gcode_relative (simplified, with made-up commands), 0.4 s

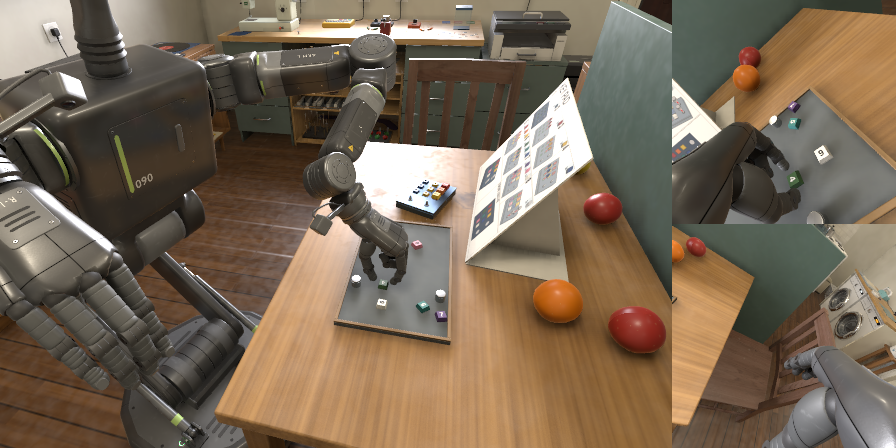R 410 -294 289, 0 0 -100, 100 0 0, 96, tips 15 -12 123, 21 106 124, 4 106 125, -13 107 122, -28 104 102. L 497 115 31, 0 0 -100, -98 -21 0, 13, tips 15 -27 124, 15 -67 126, 6 -44 74, -10 -40 66, -22 -39 60. Camera 704 -387 560, -42 68 -60, 87 50 -4

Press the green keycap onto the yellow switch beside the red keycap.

T2 G91 G1 X0.5 Y0.3 Z-3.0 A0.0 B0.0 C0.0 S2.1
T2 M100 (thumb) 0.1 -5.6 0.0
T2 M100 (index) 1.2 7.6 0.2
